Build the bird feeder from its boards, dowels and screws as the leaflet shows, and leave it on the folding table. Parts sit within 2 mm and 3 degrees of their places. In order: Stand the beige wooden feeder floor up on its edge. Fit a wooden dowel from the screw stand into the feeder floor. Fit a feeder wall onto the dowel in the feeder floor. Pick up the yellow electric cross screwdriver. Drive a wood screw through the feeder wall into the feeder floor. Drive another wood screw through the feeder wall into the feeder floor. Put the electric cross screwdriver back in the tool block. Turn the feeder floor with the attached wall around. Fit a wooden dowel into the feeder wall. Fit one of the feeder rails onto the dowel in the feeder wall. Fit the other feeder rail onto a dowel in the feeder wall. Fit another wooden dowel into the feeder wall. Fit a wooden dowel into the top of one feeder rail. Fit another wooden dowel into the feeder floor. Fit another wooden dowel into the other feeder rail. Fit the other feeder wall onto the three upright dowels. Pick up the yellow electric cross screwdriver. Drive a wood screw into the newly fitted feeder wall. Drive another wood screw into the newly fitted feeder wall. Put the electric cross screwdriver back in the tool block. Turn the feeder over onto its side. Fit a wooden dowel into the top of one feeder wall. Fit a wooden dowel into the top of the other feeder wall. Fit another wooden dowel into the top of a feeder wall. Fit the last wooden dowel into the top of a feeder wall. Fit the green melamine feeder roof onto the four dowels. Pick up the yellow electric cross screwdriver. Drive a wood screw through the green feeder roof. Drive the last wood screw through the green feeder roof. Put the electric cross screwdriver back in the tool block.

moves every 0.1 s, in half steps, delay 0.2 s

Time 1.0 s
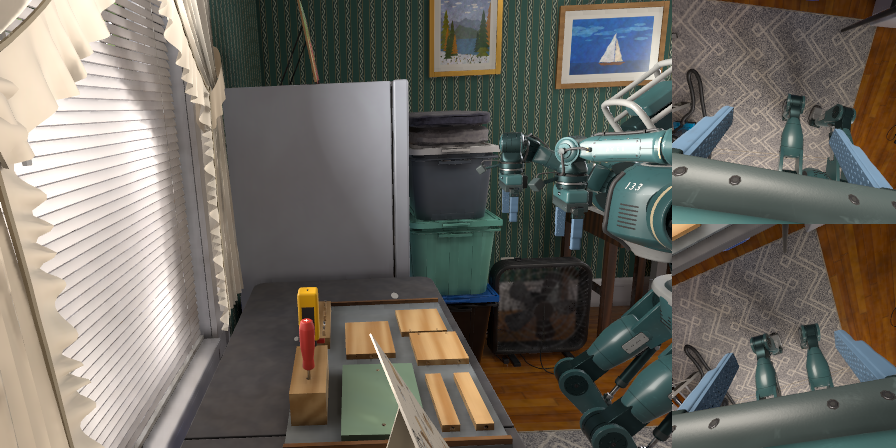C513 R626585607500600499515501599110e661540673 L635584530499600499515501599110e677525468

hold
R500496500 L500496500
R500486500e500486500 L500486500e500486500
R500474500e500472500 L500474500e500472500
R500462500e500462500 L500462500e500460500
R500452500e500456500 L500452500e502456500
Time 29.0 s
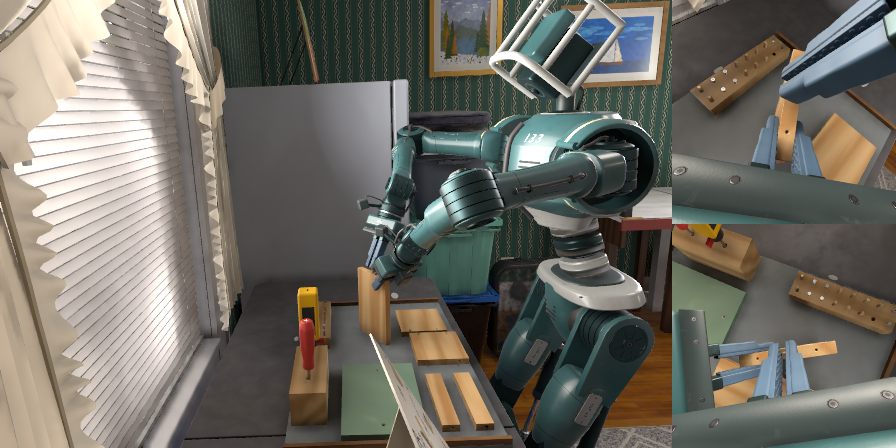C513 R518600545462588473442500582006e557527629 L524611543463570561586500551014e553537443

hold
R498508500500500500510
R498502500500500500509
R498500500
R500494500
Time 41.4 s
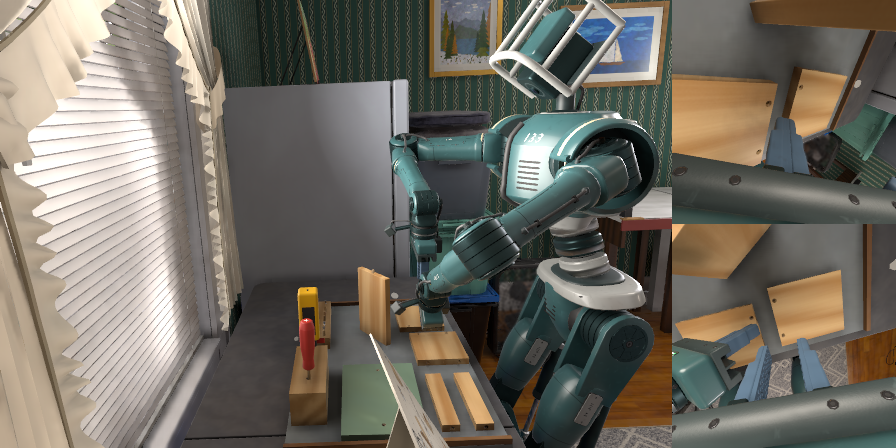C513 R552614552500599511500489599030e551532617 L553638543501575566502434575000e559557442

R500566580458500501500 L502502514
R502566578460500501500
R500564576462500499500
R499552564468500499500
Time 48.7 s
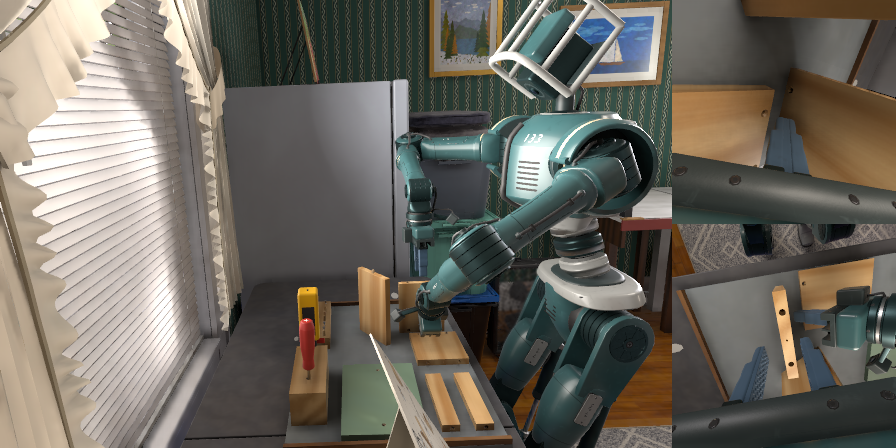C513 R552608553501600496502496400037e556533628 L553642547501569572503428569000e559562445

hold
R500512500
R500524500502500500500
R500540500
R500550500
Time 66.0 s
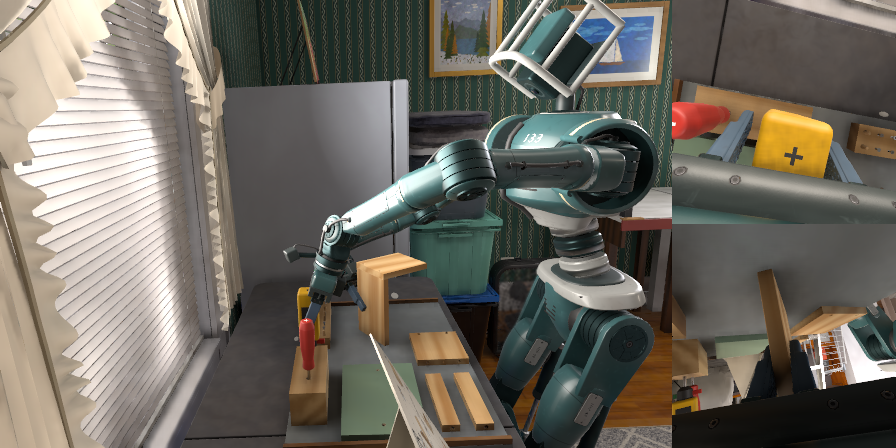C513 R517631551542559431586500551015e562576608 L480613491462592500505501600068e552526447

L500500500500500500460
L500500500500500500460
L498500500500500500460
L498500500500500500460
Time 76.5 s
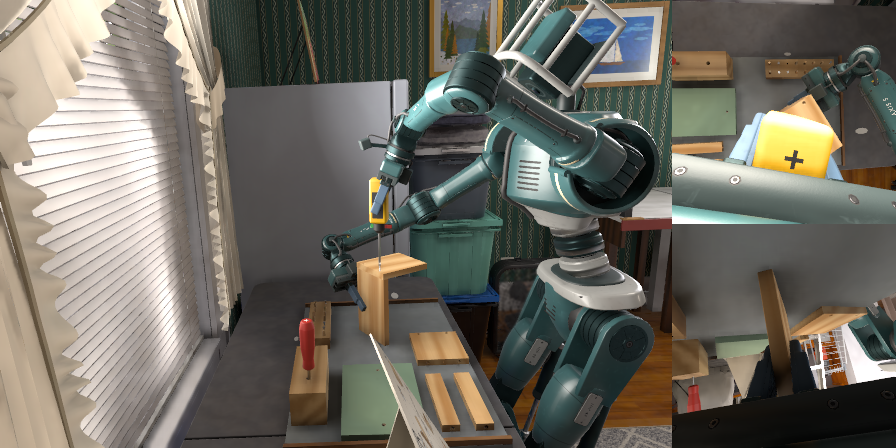C513 R517631552541559430586500551015e562575608 L522562540462592509527502596042e559492463

L496536498
L496536498
L496536498
hold
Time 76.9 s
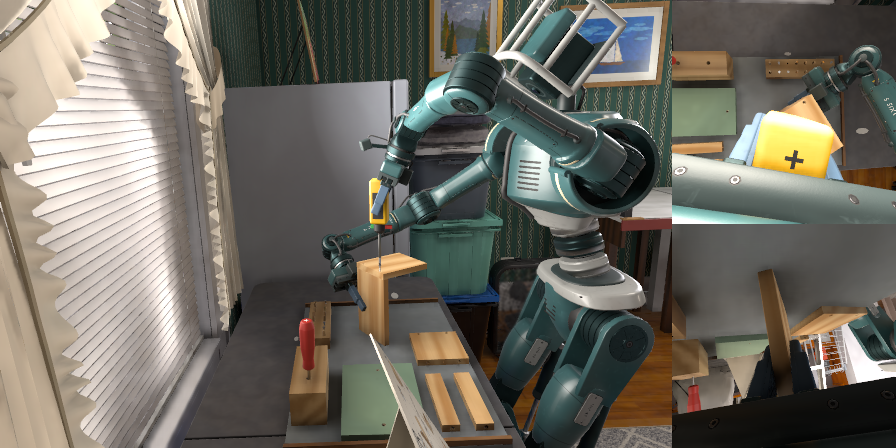C513 R517631552541559430586500551015e562576608 L522563540462592509526502596042e558492463

L496536498
L496536500
L498536500
L498536498
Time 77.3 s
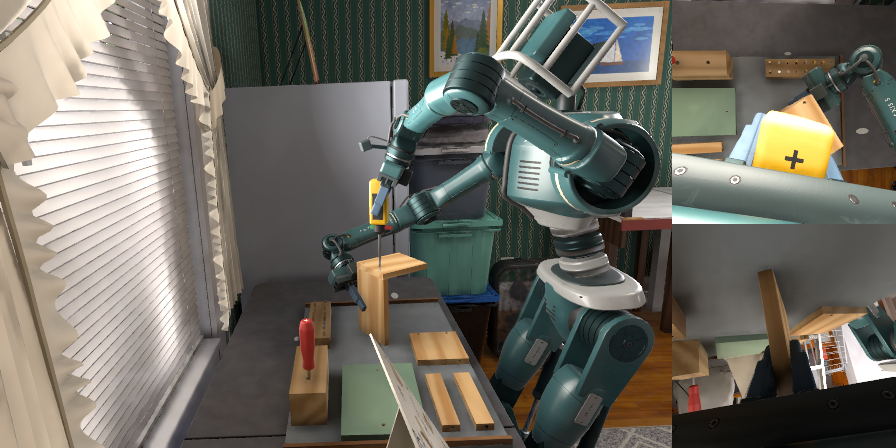C513 R517631552541559430586500551015e562576608 L522563540462592509526502596042e558492463

L498536498
L496536498
L496536498
L496536498
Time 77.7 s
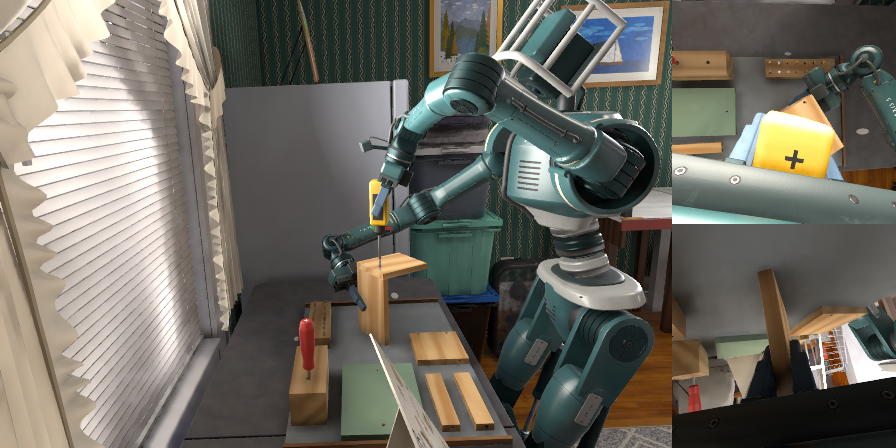C513 R517631552541559430586500551015e562576608 L522564540461592509526502596042e558492464

L498536498
L498536498
L498536498
hold
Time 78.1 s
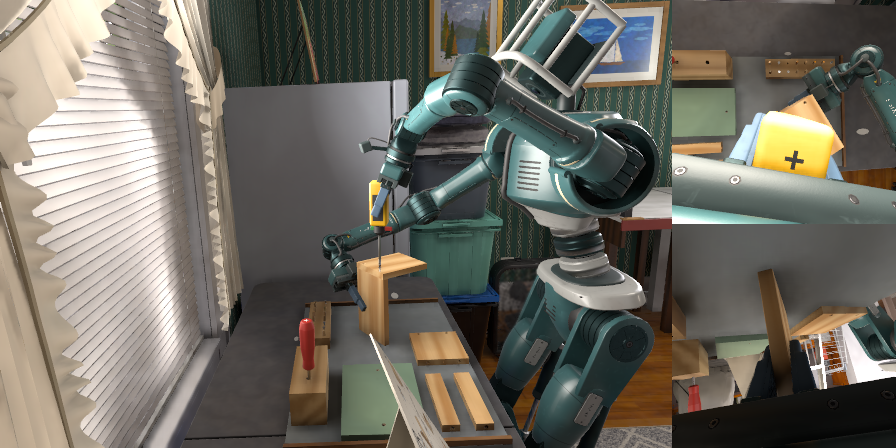C513 R517631552541559430586500551015e562576608 L522564540461592509526502597042e558492464

L496536498
hold
L498536498
L498536500
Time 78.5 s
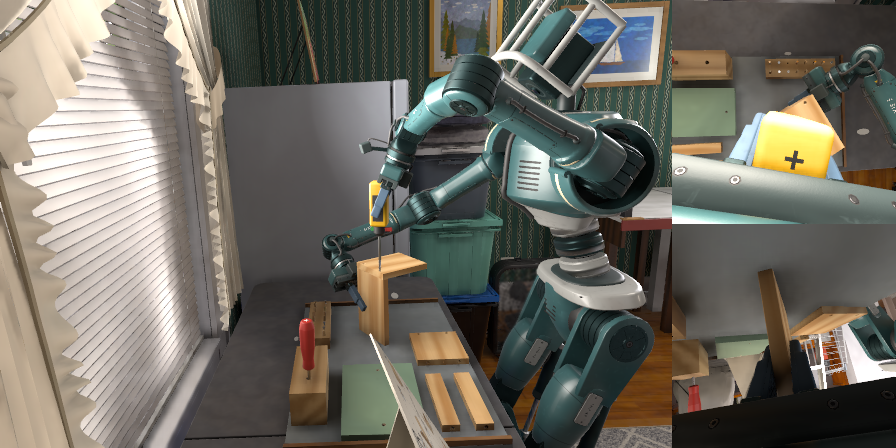C513 R517631552541559430586500551015e563576608 L522564540461592509526502597042e558493464

hold
L498536498
L498536498
L498536498
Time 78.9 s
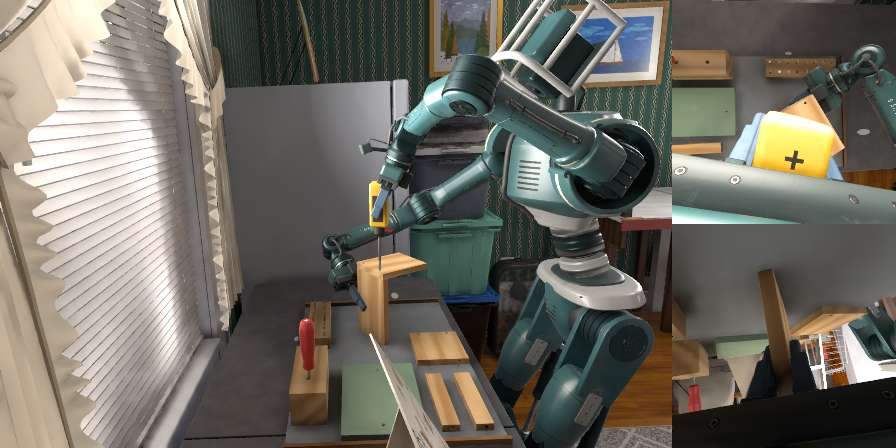C513 R517631552541559430586500550015e563576608 L522565540461592509526502597042e558493464

L496536498500502496500
L498536498
L498536498
L498536500
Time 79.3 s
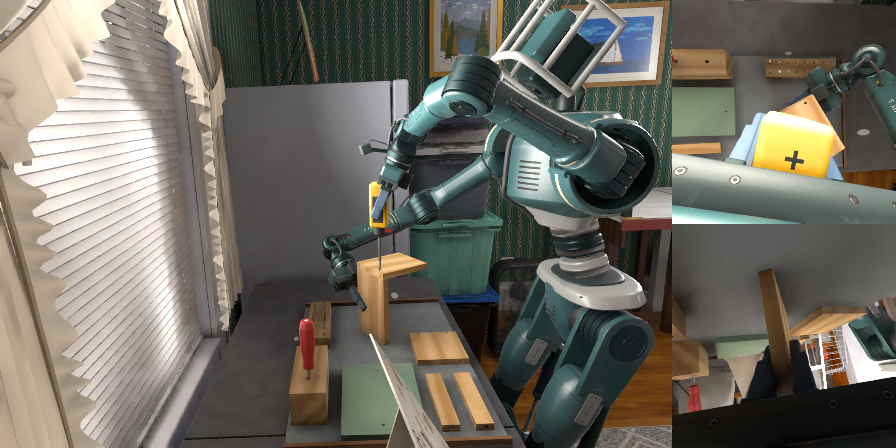C513 R517631552541559430586500550015e563576608 L522565540461592509525501597042e558493464

L498536500
hold
L498538498
hold
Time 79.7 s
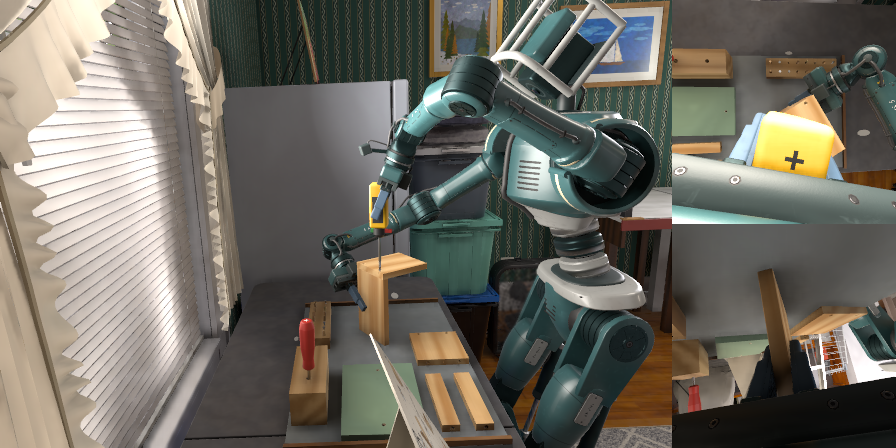C513 R517631552541559430586500550015e563576608 L522565540461592508525502597042e558493464

hold
L498538498
hold
L500538500
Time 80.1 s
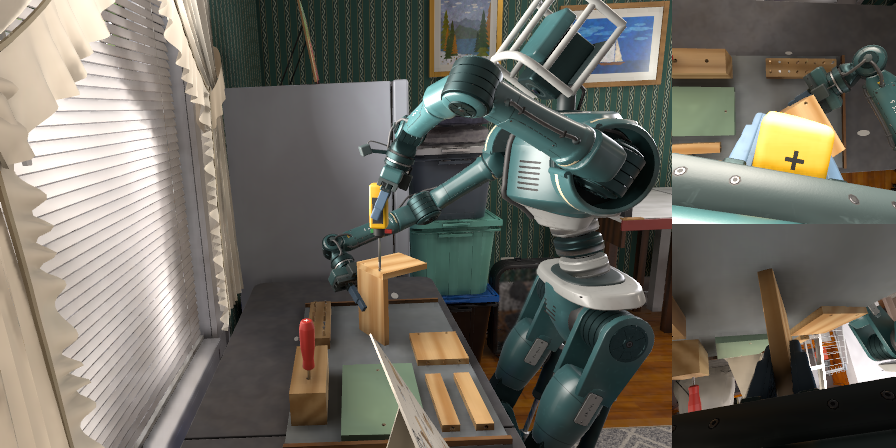C513 R517631552541559430586500550015e563576608 L522566540461592509525501597042e558493464

hold
L498538500
L498538498
hold
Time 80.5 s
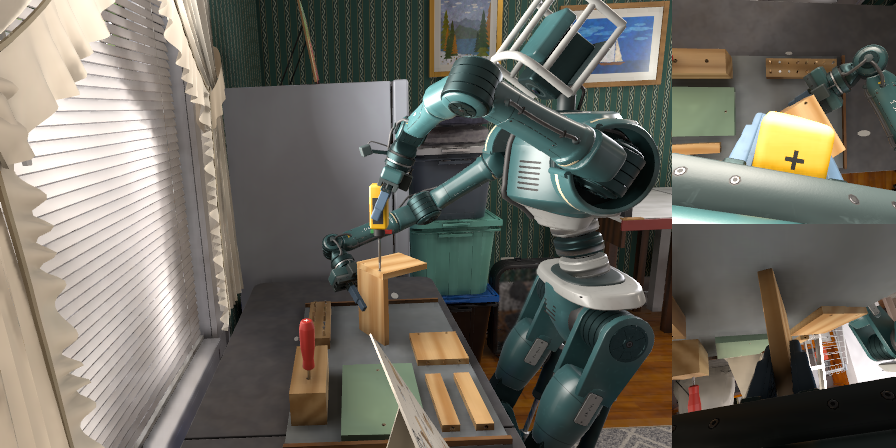C513 R517631552541559430586500550015e563576609 L522566540461592508525502597042e558493464

hold
hold
hold
hold
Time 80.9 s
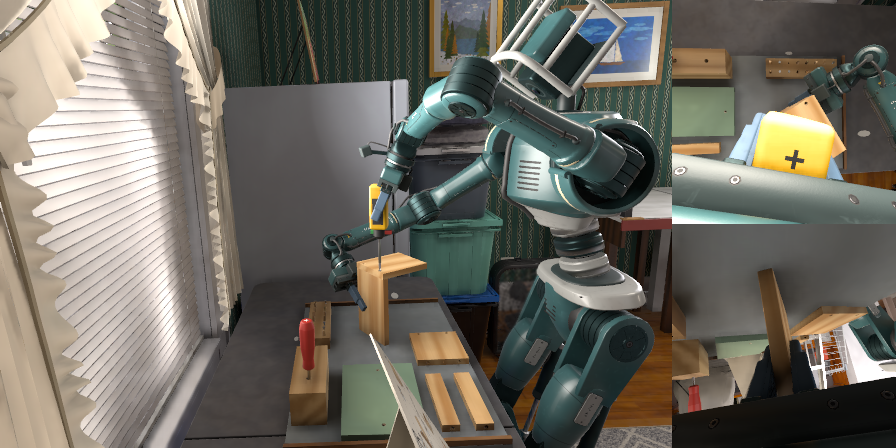C513 R517631552541559430586500550015e563576609 L522566540461592509525501597042e558494464

hold
hold
hold
L500522500500504498500
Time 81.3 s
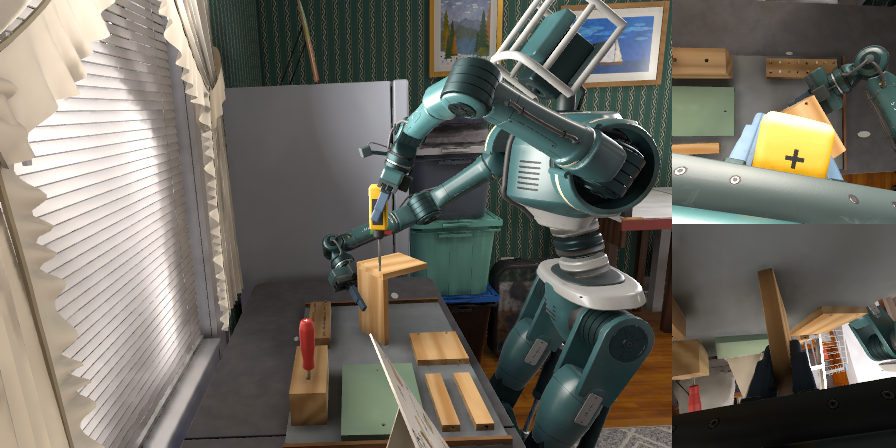C513 R517631552541559430586500550015e563576609 L522567540461592509525501597042e557494464

L500510500500502498500
L498484500500500498500e506490498
L492464500e510484498
L462472501500502500500e498500502
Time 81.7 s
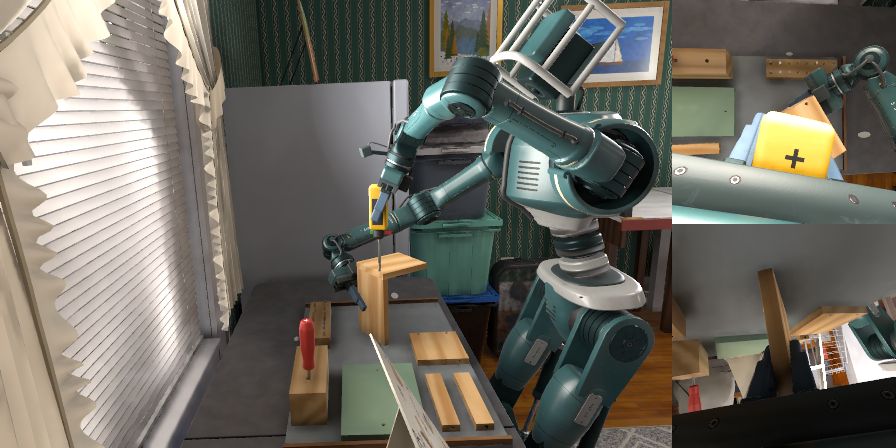C513 R517631552541559431586500551015e563576609 L522566540461592508525502597042e558493464

L428504504500506500500e482526512
L412544510500506500500e471548525
L414566514500504500500e469558533
L422578518500504502500e469564541
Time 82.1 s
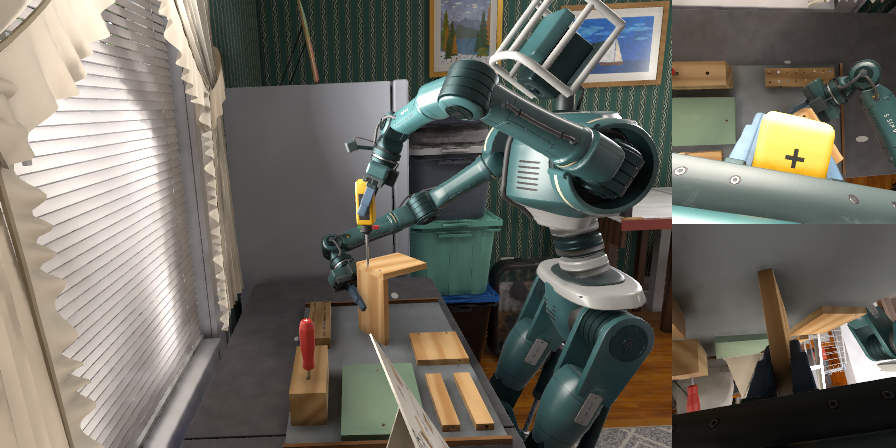C513 R517631551542559431586499551015e562576608 L509566541462592509527502596042e555497466

L426582522500504502500e473566545
L431586527500504502500e477574552
L435586531500504502500e483576558
L447584535e489578560
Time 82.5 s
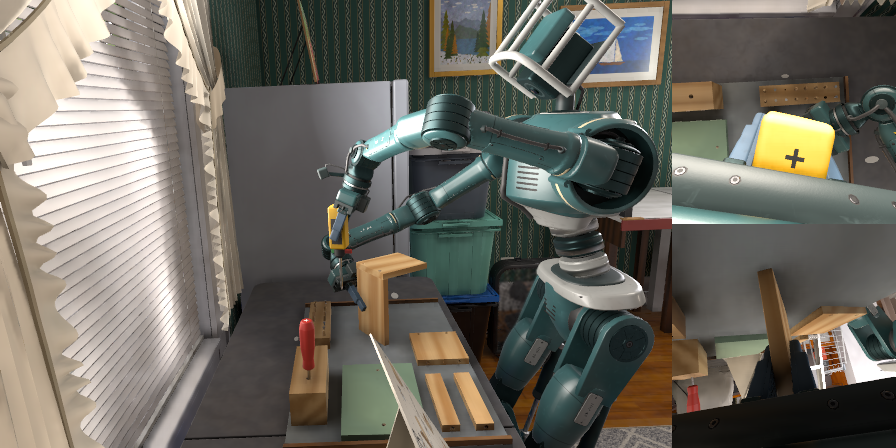C513 R517631551542559431586500551015e562576608 L494583545463592510530502595042e549512476

L461578533502502502500e495568556
L479558524
L494534510
L500514502500502500500
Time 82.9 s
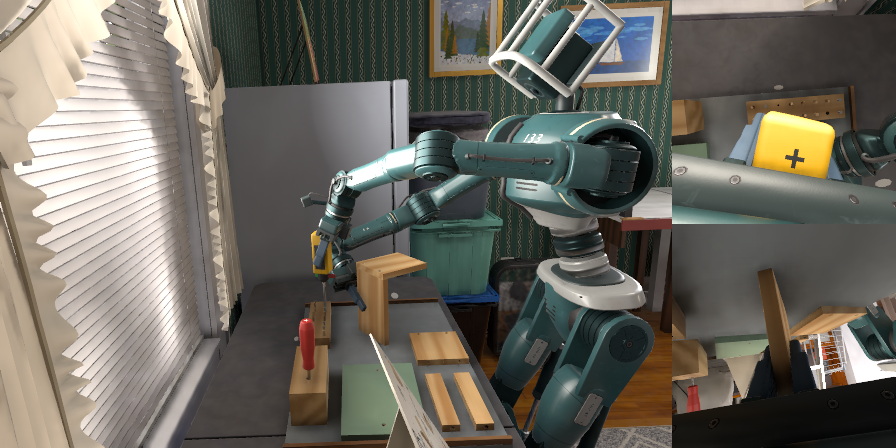C513 R517631551542559431586500551015e562576608 L486599551463592511532502595042e548524485

hold
L500498500500500500500
hold
hold
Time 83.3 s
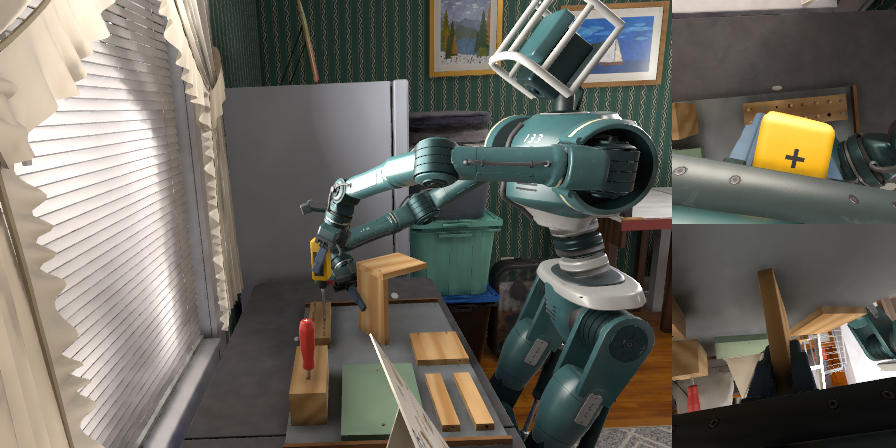C513 R517631551542559431586500551015e562576608 L486602552463592511532502595042e548527487

L498502502
L498506502
L500508502
L500508502500500502500
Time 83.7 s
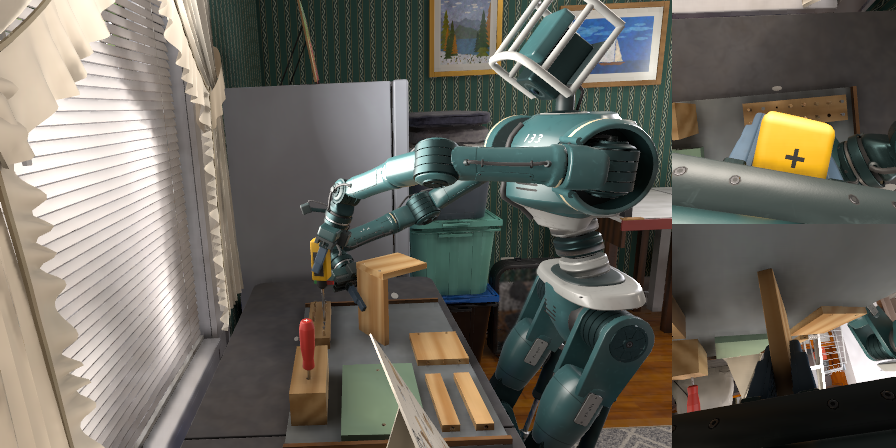C513 R517631551542559431586500551015e562576608 L485602552463592511532502595042e548528487

L500512502
L502514500
L500510498
L500506498
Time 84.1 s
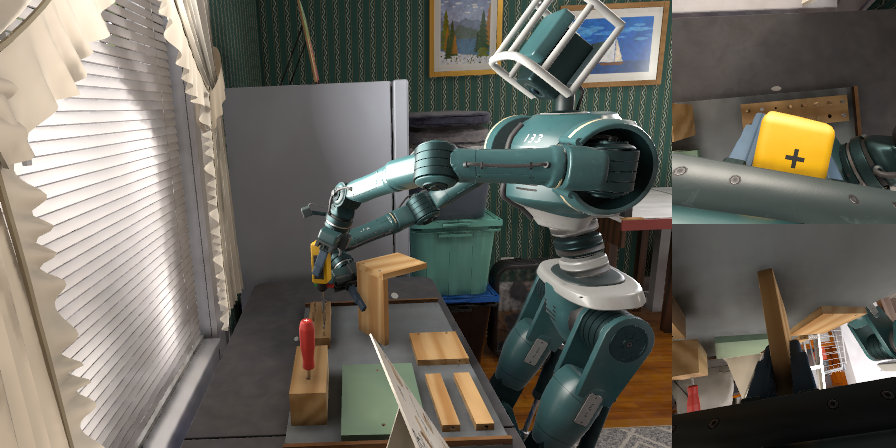C513 R517631551542559431586500551015e562576608 L486605552462592511532502595042e548529488

L498506500
L496506500
L498506500
hold
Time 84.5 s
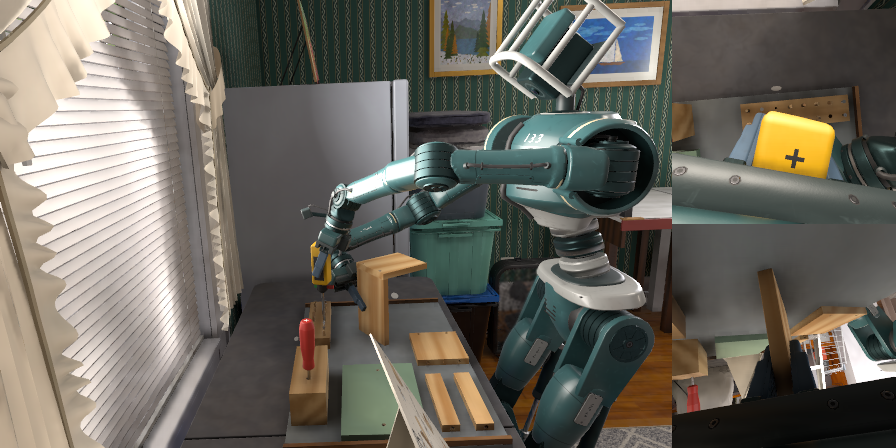C513 R517631551541559431586500551015e562576608 L485605552462592511532502595042e548530488

hold
hold
hold
hold
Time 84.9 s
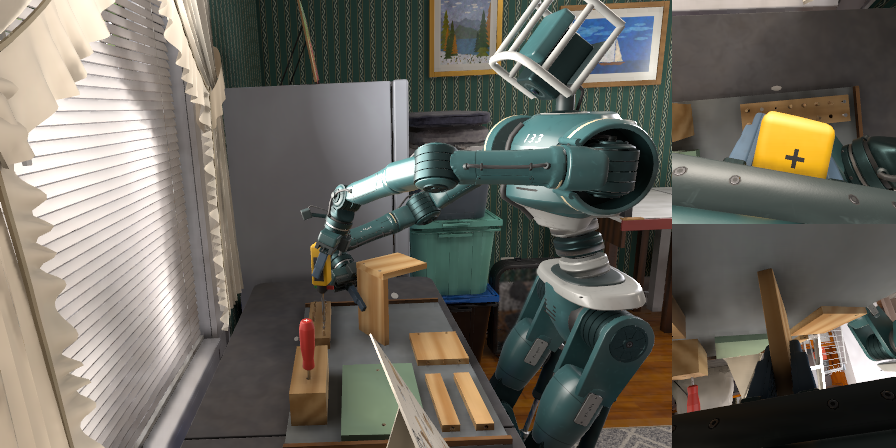C513 R517631551542559431586500551015e562576608 L485605552462592511532502595042e548530488

L500502500
L502502498
L502502500
L500502502
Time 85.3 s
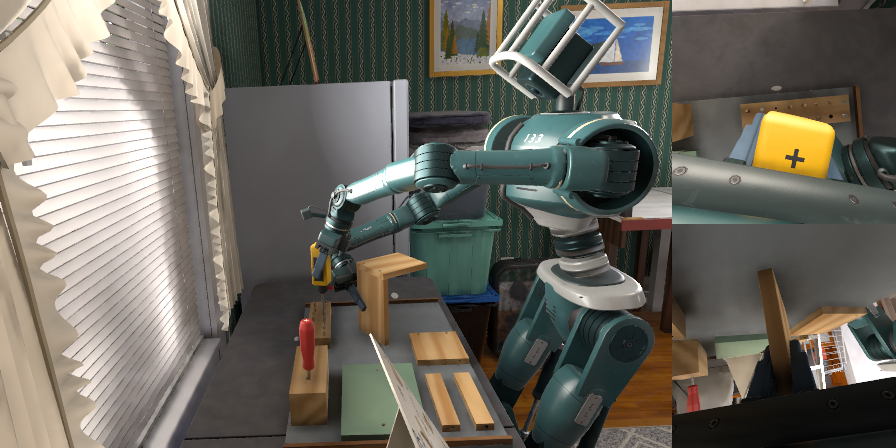C513 R517631551542559431586500551015e562576608 L486605552462592511532502595042e548530488

L498502504
L498502502
L496502500
L496502498
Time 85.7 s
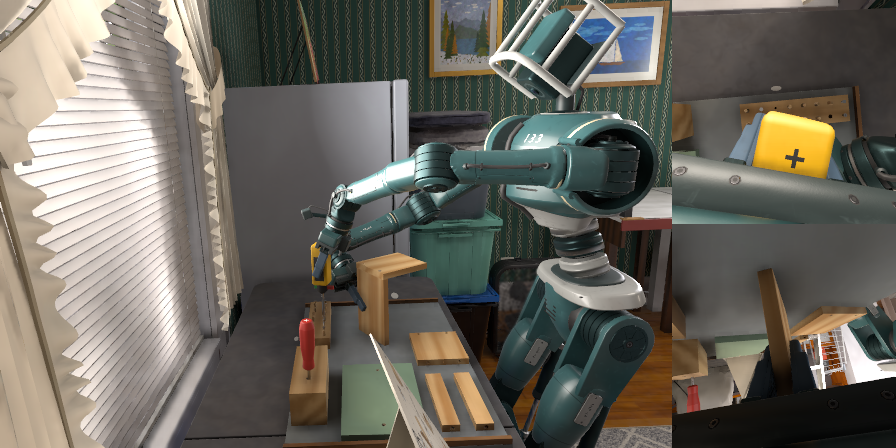C513 R517631551542559431586500551015e562576608 L485605552462592511532502595042e548530488

hold
L498502496
L500502496
hold
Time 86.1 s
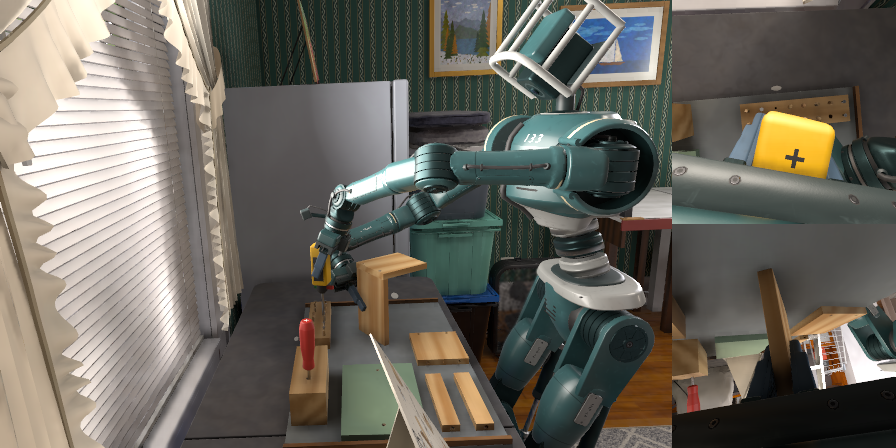C513 R517631552542559431586500551015e562576608 L485605552462592511532502595042e548530488

L500502500
L502502502
L500502502
hold
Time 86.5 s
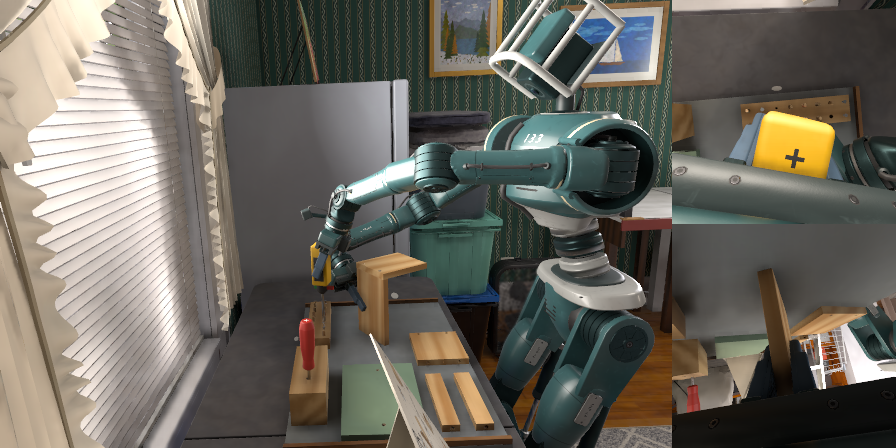C513 R517631551542559431586500551015e562576608 L485605552462592511532502595042e548530487

hold
hold
hold
hold
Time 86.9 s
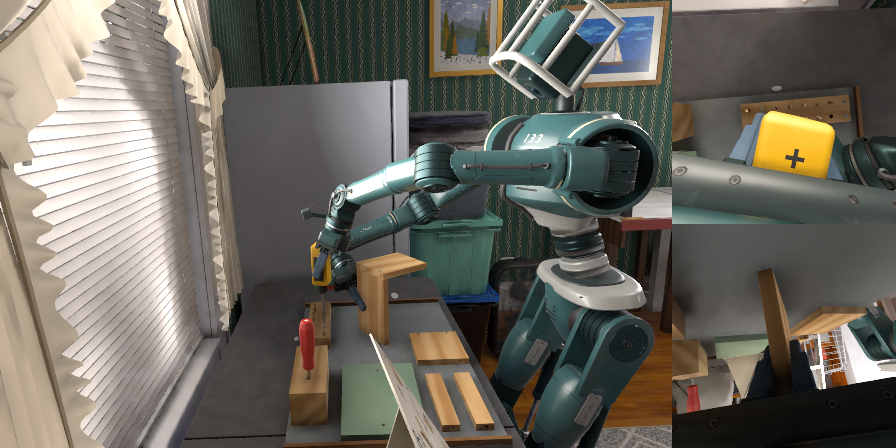C513 R517631551542559431586500551015e562576608 L485605552462592511532502595042e548530488

L498502500
hold
hold
L498498500
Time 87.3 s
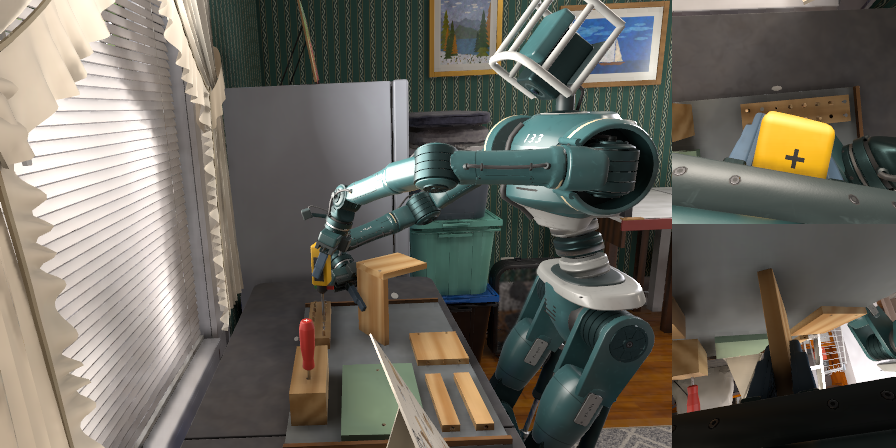C513 R517631551542559431586500551015e562576608 L485605552462592511532502595042e548530488

L498492500
L498486500
L498480500
L500476500
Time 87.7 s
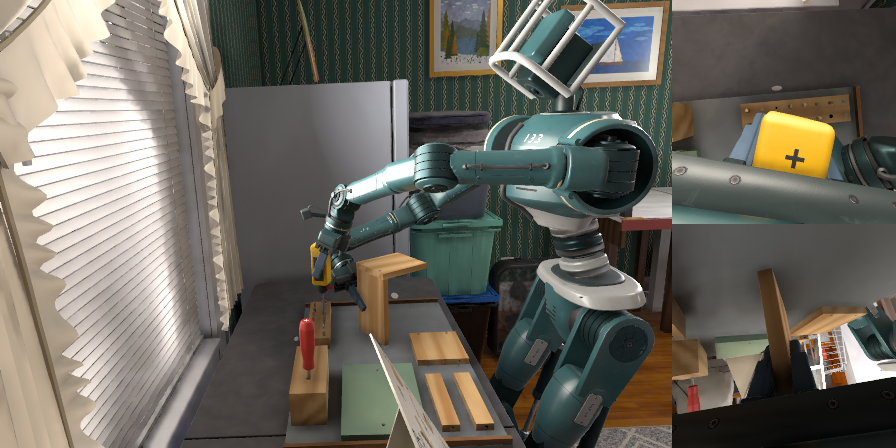C513 R517631551542559431586500551015e562576608 L485605552462592511532502595042e548530488

L500472500
L500468502e502476498
L500466502e502476498
L502460500e502474492
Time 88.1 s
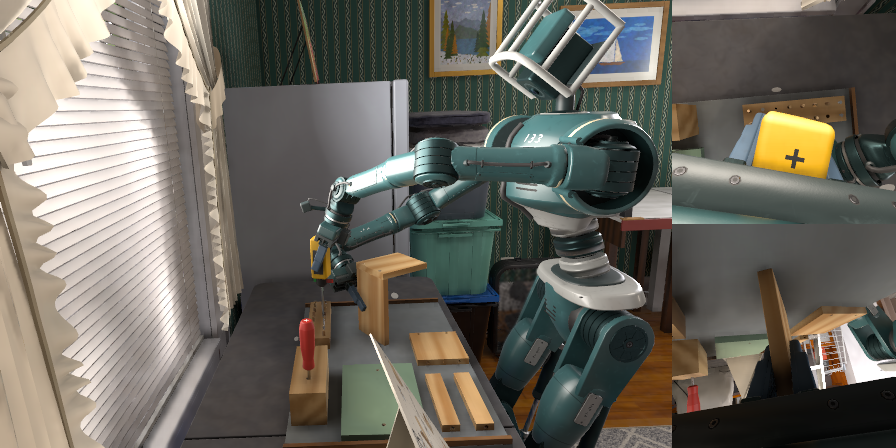C513 R517631551542559431586500551015e562576608 L485599552462592511532502595042e548526487

L508452498e502468488
L524428497e505448476
L540406497500498500500e511428468
L552396497e515422468
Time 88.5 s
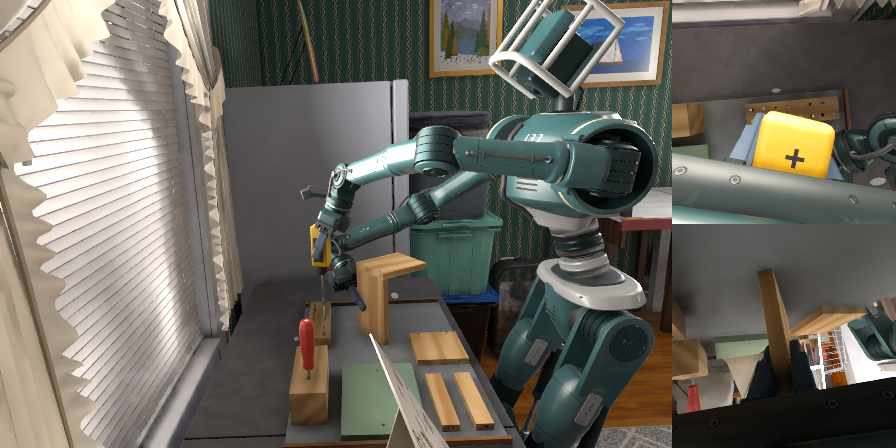C513 R517631551542559431586500551015e562576608 L487588552462592511532502595042e549519484

L558398499500498500500e519428470
L562398501e523430476
L564398503500498498500e526432483
L566402507500496498500e528438489
